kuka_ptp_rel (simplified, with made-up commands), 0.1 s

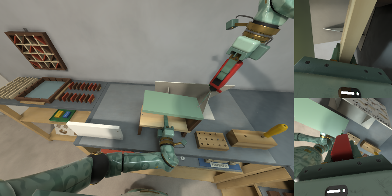R joints 118 49 -96 93 151 -117 46, 479 -248 413, 0 15 -99, 63 -77 -12, 42. L joints 33 -4 -86 70 -34 -97 34, 474 -68 108, 100 3 1, 0 16 -99, 18. Torso joints 388. Base. Head 5 46. Camera 130 6 626, 70 6 -72, 8 -100 0

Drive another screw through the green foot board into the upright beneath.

R: PTP_REL {A1 0.53, A2 -0.07, A3 -1.06, A4 0.12, A5 -0.29, A6 1.04, A7 -0.69}
R: GRIP(31.8)
L: PTP_REL {A1 0.04, A2 0.08, A3 0.04, A4 0.28, A5 0.06, A6 -0.06, A7 -0.17}
L: GRIP(0.0)
SET_torso({t1 -0.9})
